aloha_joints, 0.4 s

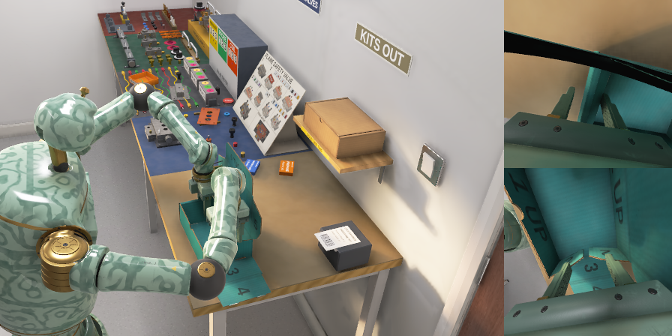R joints 97 27 -72 96 134 -134 24, 529 -109 929, 1 0 -100, 100 6 1, 63. L joints 126 24 -118 99 131 -82 93, 519 106 887, 1 0 -100, 5 -100 0, 48. Torso joints 212. Base. Camera 189 -1134 1907, 30 77 -56, 94 -34 4
[2.202, 0.424, -2.061, 1.735, 2.291, -1.428, 1.629, 0.44, 1.686, 0.464, -1.248, 1.680, 2.339, -2.331, 0.415, 0.57, 0.212, 0.000, 0.000, 0.000]

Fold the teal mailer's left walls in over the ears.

[2.204, 0.419, -2.063, 1.731, 2.292, -1.434, 1.632, 0.00, 1.665, 0.465, -1.250, 1.679, 2.323, -2.327, 0.407, 0.58, 0.212, 0.000, 0.000, 0.000]
